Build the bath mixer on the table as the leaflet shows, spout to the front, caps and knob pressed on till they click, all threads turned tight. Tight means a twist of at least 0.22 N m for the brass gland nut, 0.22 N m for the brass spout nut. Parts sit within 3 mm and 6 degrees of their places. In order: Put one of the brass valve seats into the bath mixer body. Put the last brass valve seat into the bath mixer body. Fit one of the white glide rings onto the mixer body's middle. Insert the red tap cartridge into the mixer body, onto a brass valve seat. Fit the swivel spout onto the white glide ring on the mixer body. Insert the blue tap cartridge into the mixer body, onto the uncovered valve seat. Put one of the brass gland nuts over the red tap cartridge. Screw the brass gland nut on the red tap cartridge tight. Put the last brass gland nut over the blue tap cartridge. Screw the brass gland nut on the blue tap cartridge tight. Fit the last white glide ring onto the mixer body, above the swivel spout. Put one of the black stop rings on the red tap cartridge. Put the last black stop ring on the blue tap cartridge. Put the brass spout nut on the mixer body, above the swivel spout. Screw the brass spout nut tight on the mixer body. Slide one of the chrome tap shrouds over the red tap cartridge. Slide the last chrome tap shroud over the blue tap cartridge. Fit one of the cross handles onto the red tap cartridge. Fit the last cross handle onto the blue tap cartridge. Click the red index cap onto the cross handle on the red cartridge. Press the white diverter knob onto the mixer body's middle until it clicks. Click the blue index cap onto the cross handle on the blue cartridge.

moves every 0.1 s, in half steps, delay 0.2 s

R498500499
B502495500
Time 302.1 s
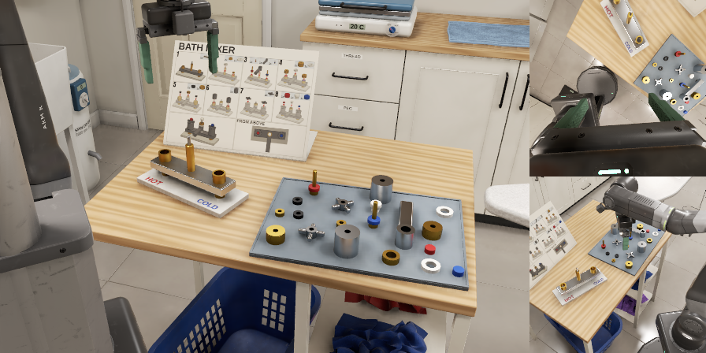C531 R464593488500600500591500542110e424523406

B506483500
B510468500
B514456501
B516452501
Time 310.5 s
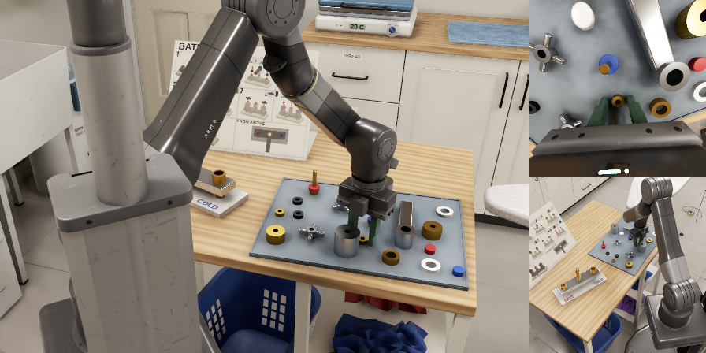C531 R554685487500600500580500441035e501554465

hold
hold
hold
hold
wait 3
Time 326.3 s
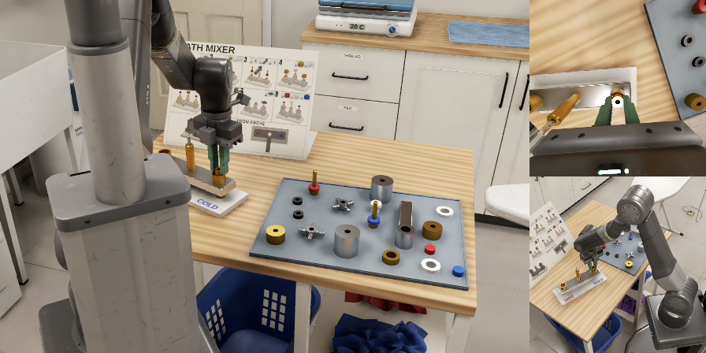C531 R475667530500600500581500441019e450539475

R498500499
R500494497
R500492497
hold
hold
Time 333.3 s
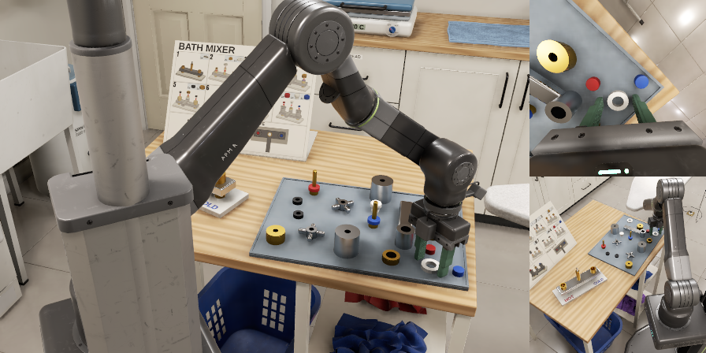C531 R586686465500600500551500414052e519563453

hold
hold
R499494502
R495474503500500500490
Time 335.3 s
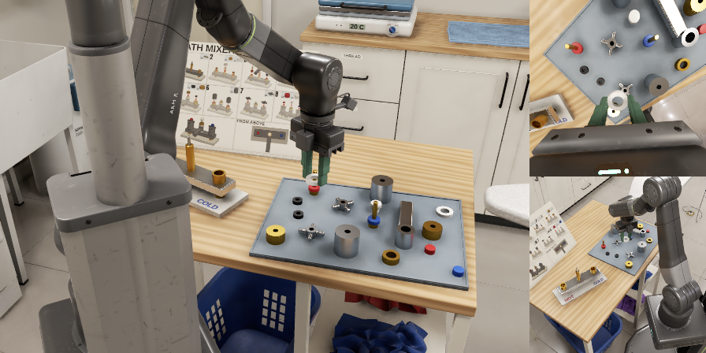C531 R526655502501600500567500426034e474535458

R407478555500492503500
R407478555500492500500
R407478555500492500500
R405478554502490501500
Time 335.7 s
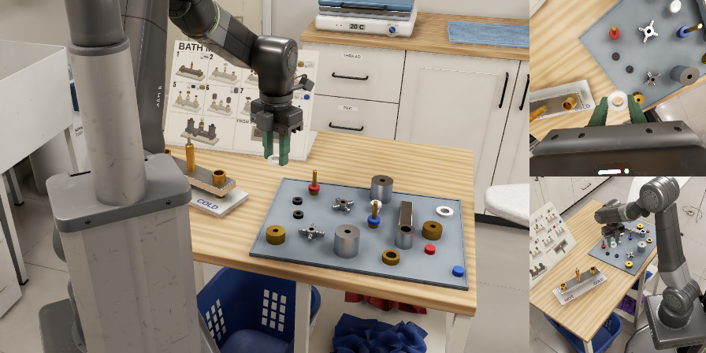C531 R506650514500600500572500430034e462532458

R406480557502490501500
R406482557502492501500
R405484554502492501500
R405486554500492500500
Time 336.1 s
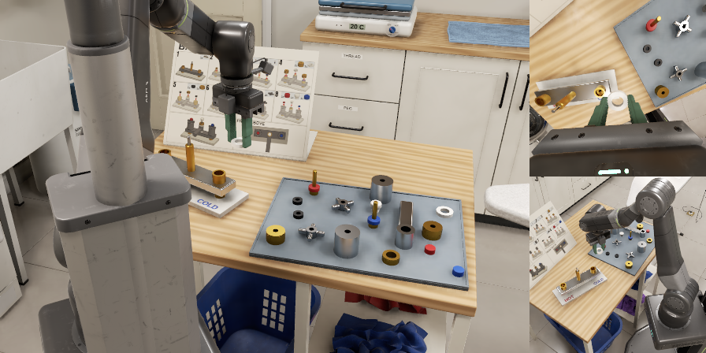C531 R485646527501600500576499436034e453531460

R405492554499492502500
R414500550500494503500
R428508542
R454518527
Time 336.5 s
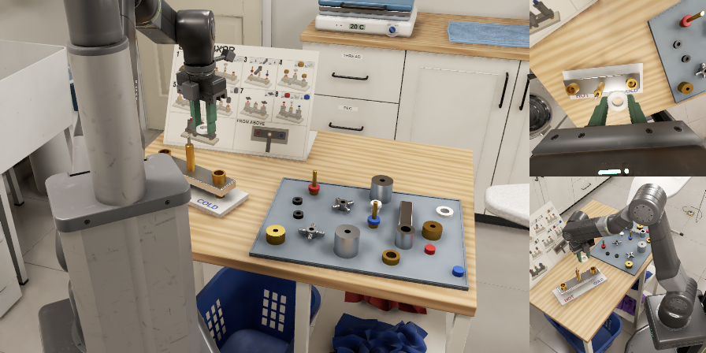C531 R465644539500600499580499440034e445533464

R479524509
R494516501
hold
hold
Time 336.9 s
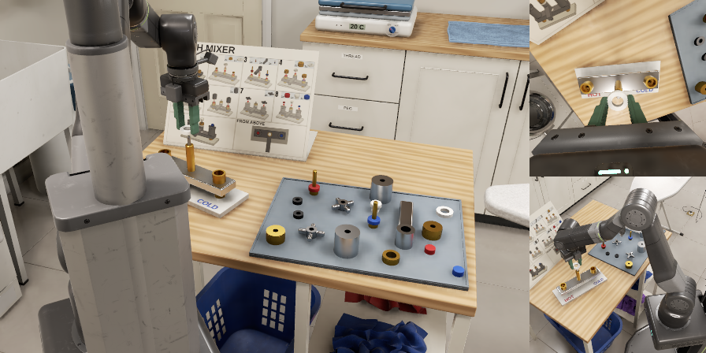C531 R456648544500600500580500441034e441536470

hold
hold
hold
R502498494
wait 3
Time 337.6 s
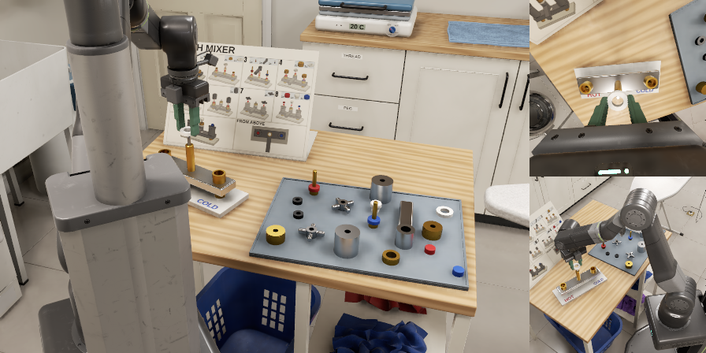C531 R457648544500600500580500440034e441536470

R498512496
R498526496
R500530497
R498524499
R500522497
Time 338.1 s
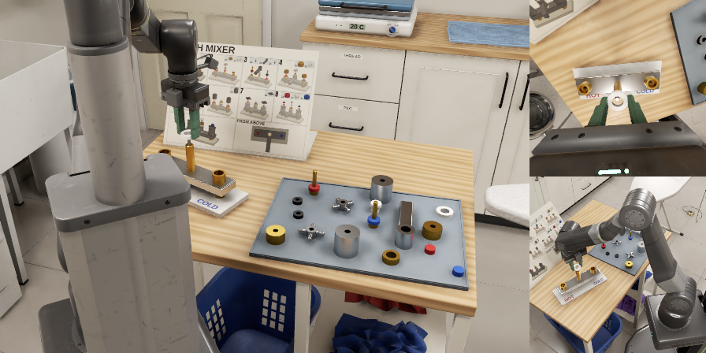C531 R457651543500600500580500440034e441536471

R500520497501500498500
R500510497
hold
hold
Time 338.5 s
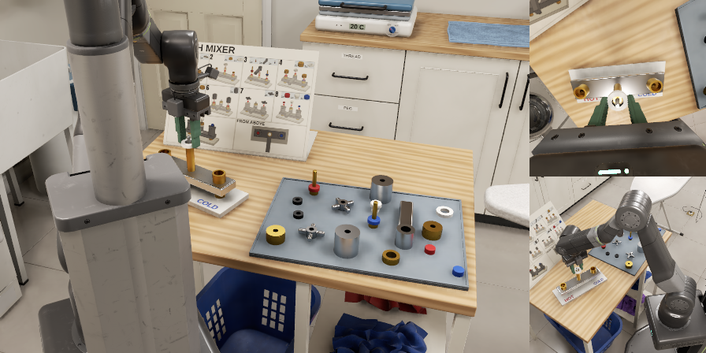C531 R457656544500600500580500440034e441538474

R500516497
R500534497
R498552499
R498558499
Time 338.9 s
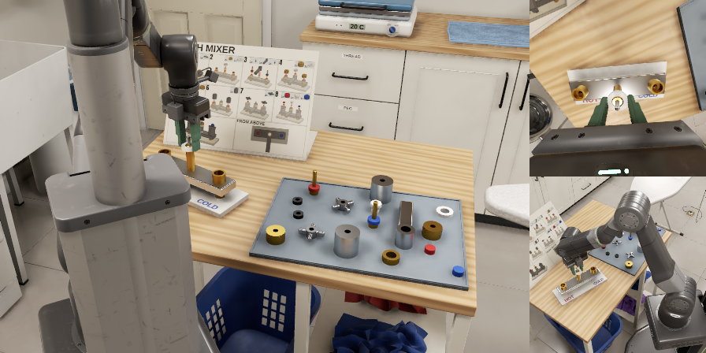C531 R457659543500600500580500440034e441539475

R500548497
R500532497
R500514497
R500502497
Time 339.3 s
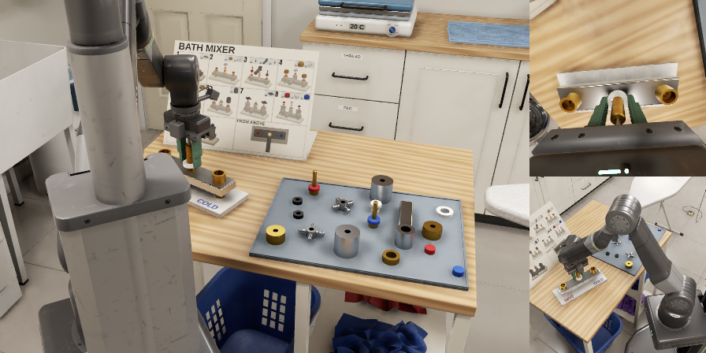C531 R457670544500600500580500440034e441543482

R500498497
hold
R498498499500500500512
hold
R500498497
hold
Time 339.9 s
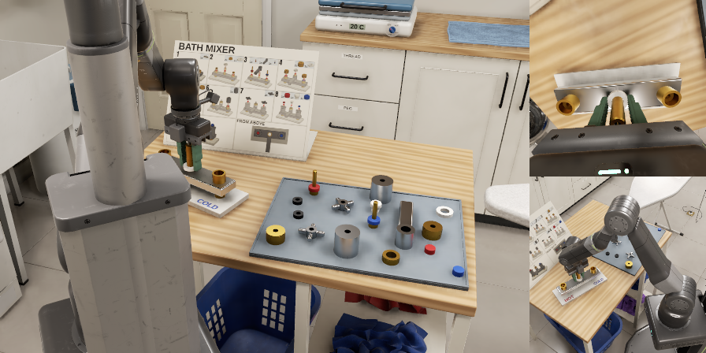C531 R457672544500600500580500440034e441544483

hold
hold
R500494497
R500474497
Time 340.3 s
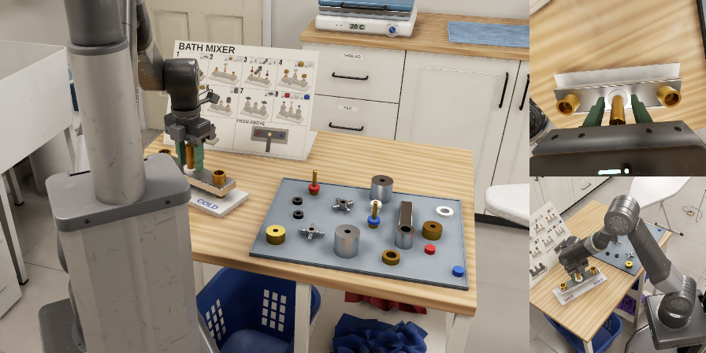C531 R457672544500600500580500440046e441544483

R498448499
R500420497
R500406497
R505410497
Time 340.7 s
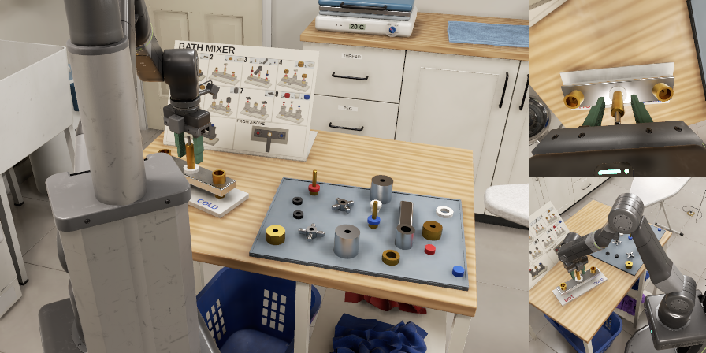C531 R457664544500600500580500440046e441542480

R515426494
R543448492
R571468487
R592488483
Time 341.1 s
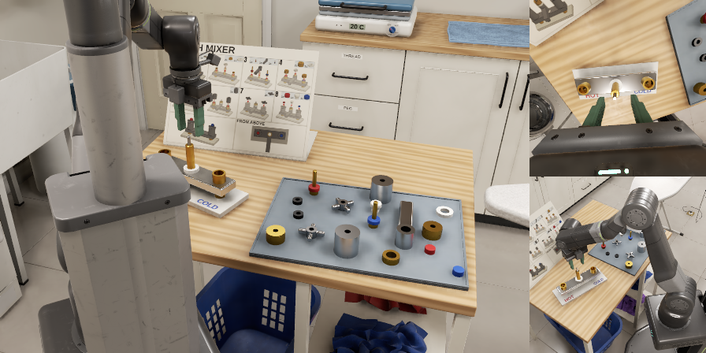C531 R459646543500600501580500440046e442535469

R599500484
R602510484
R601516485
R601522485
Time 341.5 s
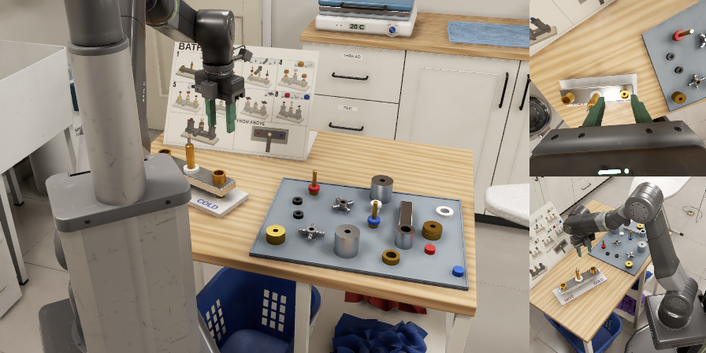C531 R479644540500600500580500440046e449535468

R600524487
R598526488
R597528490
R597532490
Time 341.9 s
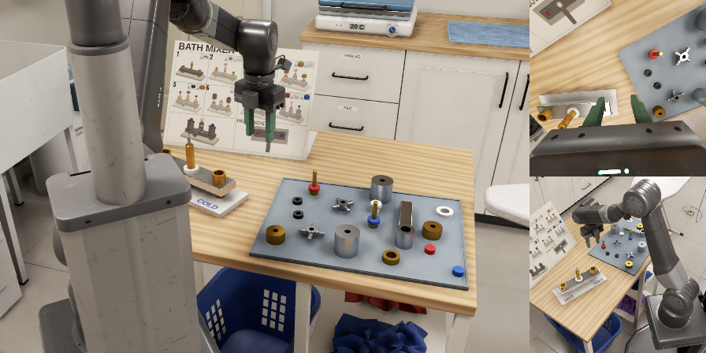C531 R502649538500600500580500441046e460538472

R594536490
R587542492
R575546492
R546544494
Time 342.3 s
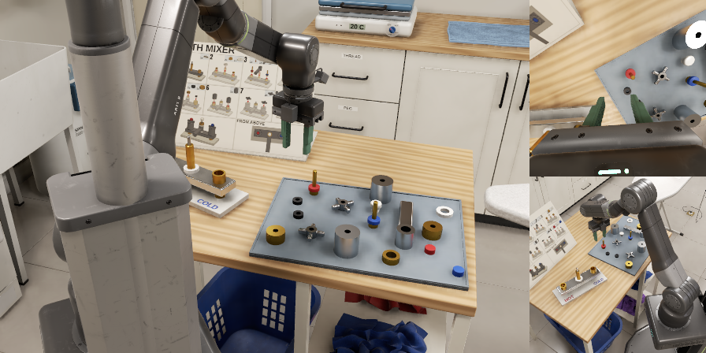C531 R523657536500600500580500441046e472545477

R518536497
R503520500
hold
hold
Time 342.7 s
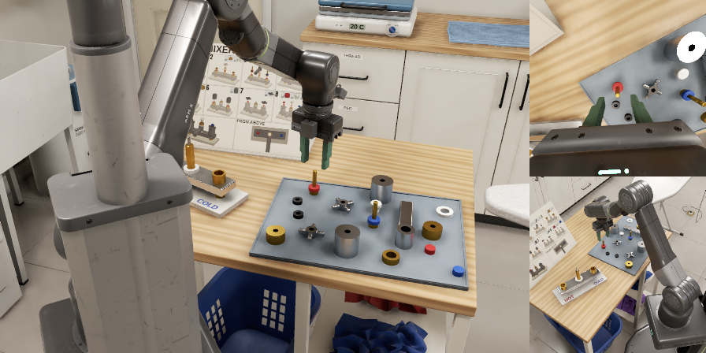C531 R532666535500600500580500441046e480552481

hold
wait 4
R499514502500500500478
R500530503
R500546500
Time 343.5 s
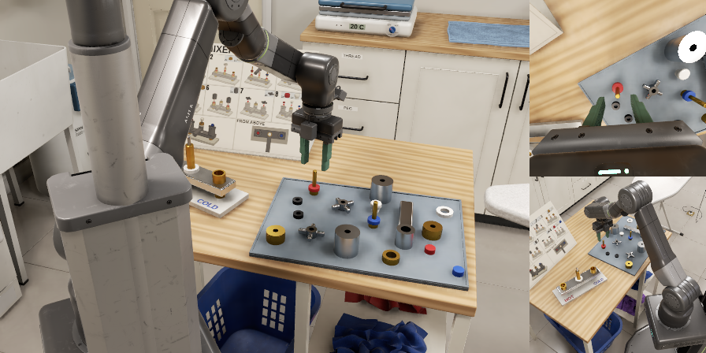C531 R532667535500600500580500440046e480552482

R500552497
R498544499
R498532499
R497516497
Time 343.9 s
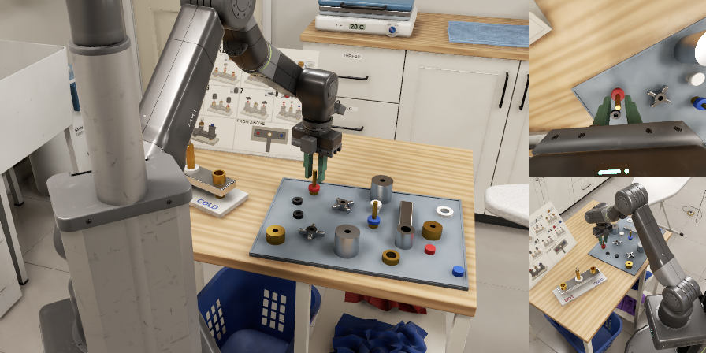C531 R532677536500600500580500440024e482557486

hold
hold
hold
R500498497500500500476
hold
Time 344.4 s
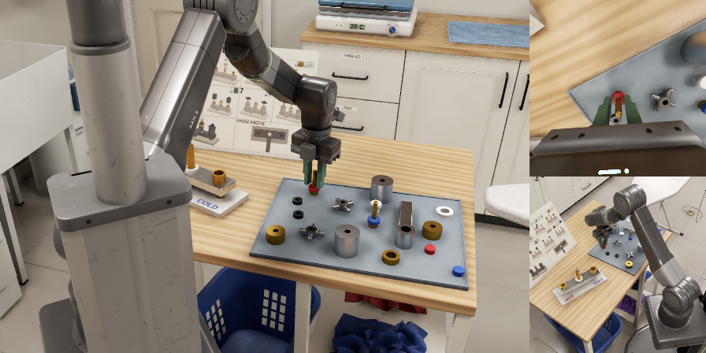C531 R532680536500600500580500440024e483559487

hold
hold
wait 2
R497488500
R494470501
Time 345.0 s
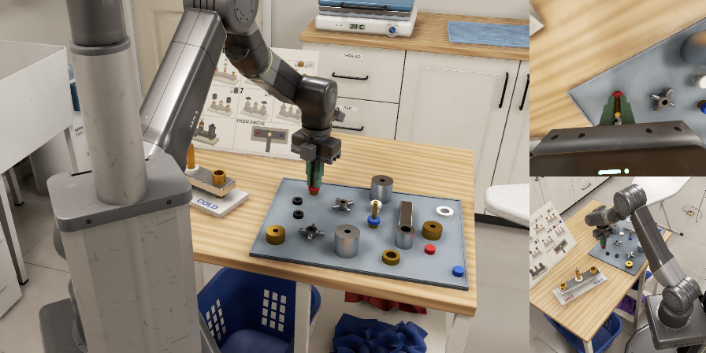C531 R532680536500600500580500440009e483559487

R475456505
R444450511
R421454517
R410462521
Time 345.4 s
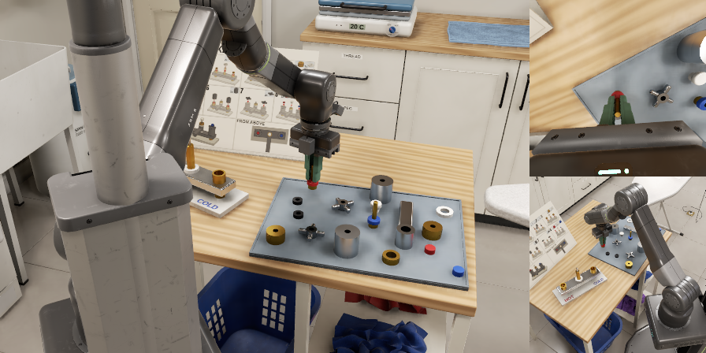C531 R530675536500600500580500440009e481556485

R405468520
R404472521
R401474522
R401476522
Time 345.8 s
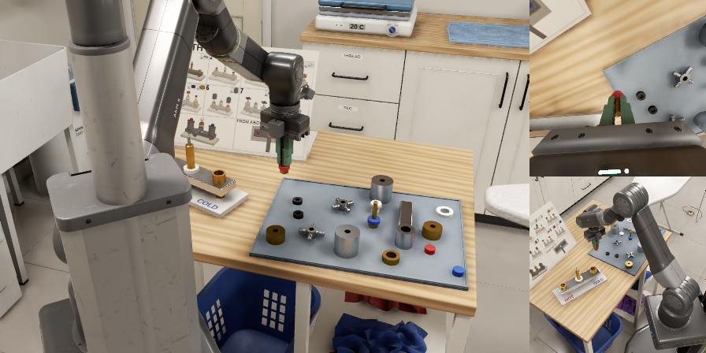C531 R511667541501600500580500440009e469549483

R402476520
R402478520
R400480520
R400482520
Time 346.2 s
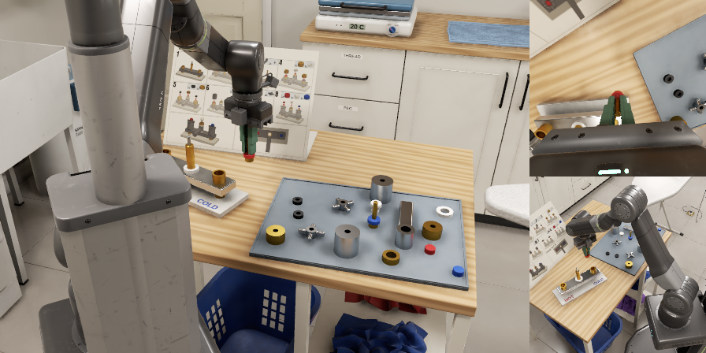C531 R490662546501600500580500440009e457545482

R400482520
R401482519
R401486519
R400490520
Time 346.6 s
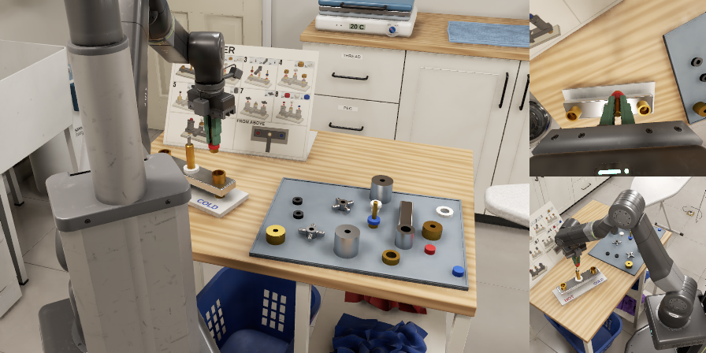C531 R468658551501600500580500440009e446543481

R406496518
R418502514
R441512508
R471520504
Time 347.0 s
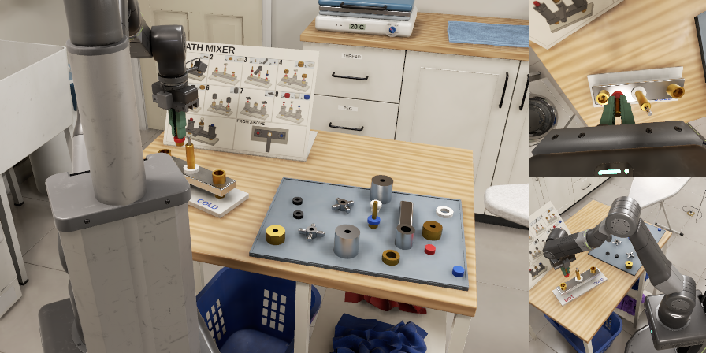C531 R447656556501600500580500440009e436543481

R492518501
R500510497
hold
hold
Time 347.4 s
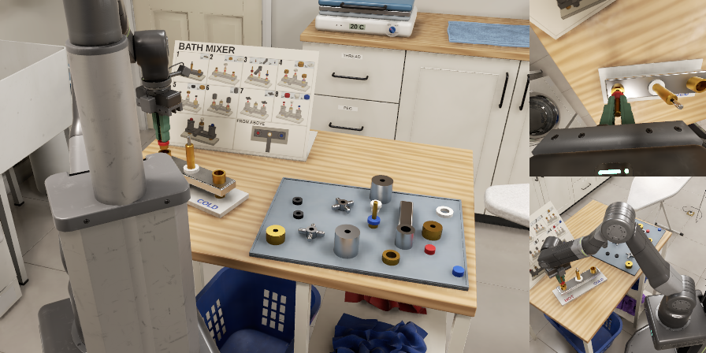C531 R438660557500600500580500440009e432545484

hold
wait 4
R501502498
R501506498
R501512498
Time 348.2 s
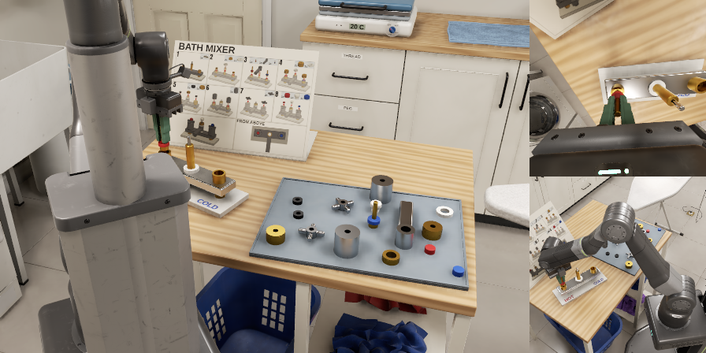C531 R439661557500600500580500440009e432545484

R500514497
R500510497
hold
hold
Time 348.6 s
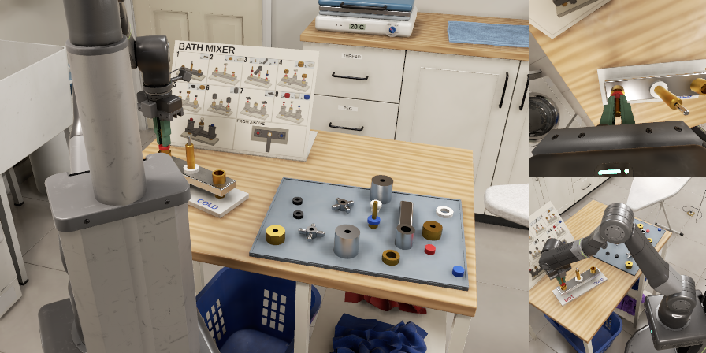C531 R439663557500600500580500440009e432546485

R501514498
R501526498
R501528498
R501526498
hold
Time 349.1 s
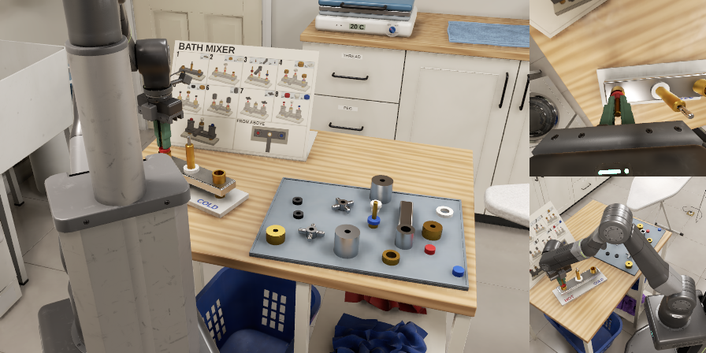C531 R439665557500600500580500441009e432547486

hold
R501514498
R501504498
R501502498
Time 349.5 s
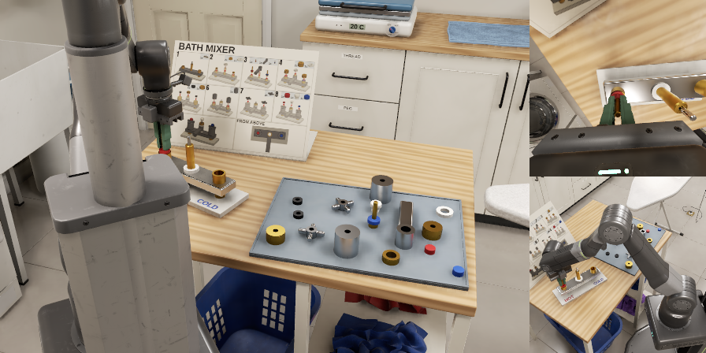C531 R439665557500600500580500441009e432548487

hold
hold
R500498497
hold
hold
